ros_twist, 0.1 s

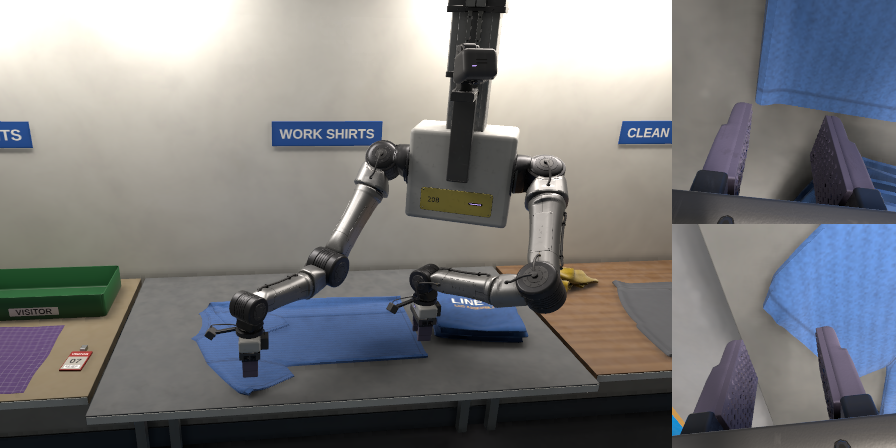R 590 -428 83, 0 -1 -100, -89 -45 0, 44. L 251 -43 78, 0 0 -100, -90 -45 0, 44. Base. Camera 1689 169 944, -89 -30 -35, -33 94 2

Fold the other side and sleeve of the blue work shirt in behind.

right_twist: {linear: {x: -0.003, y: 0.001, z: -0.058}, angular: {x: 0.00, y: 0.00, z: 0.00}}
right_gripper: {position: 0.044}
left_twist: {linear: {x: 0.001, y: 0.002, z: -0.056}, angular: {x: 0.00, y: 0.00, z: 0.00}}
left_gripper: {position: 0.044}
cmd_vel: {linear: {x: 0.000, y: 0.000}, angular: {z: 0.00}}
